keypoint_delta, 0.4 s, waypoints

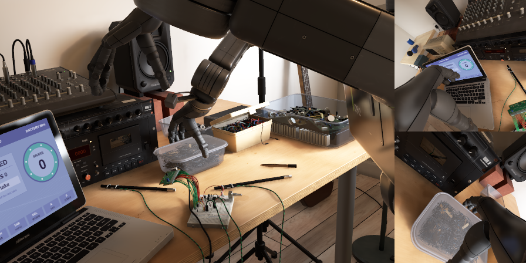R -49 387 993, 5 100 5, -61 -1 79, 96, tips 15 -22 118, 21 115 119, 4 116 119, -13 115 117, -28 109 99. L -128 156 729, 0 100 0, 100 0 -7, 96, tips 15 12 123, 21 -106 124, 4 -106 125, -13 -107 122, -28 -104 102. Camera 442, -2 33 94, 100 7 0

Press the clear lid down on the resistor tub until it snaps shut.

R500503500500500501499499500t500499500i500502499m500501499r501502499l500501500 L500500500
